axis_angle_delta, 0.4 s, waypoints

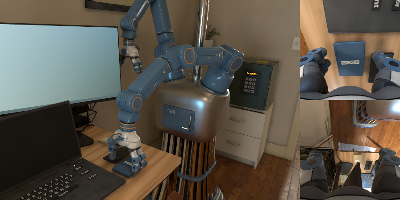R 267 -263 300, 0 0 -100, 0 100 0, 115, tips 0 -72 116, 15 70 117, -15 70 117. L 649 34 50, 10 0 -99, 0 -100 0, 94, tips 0 59 116, 15 -57 117, -15 -57 117. Camera 1251 526 519, -80 -52 -30, -56 83 4

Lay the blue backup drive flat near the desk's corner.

right position: 0.0 0.0 0.0
left position: 0.1 0.2 -2.9; gripper: 9.4; thumb: 0.0 0.0 0.0; index: 0.0 0.0 0.0; middle: 0.0 0.0 0.0
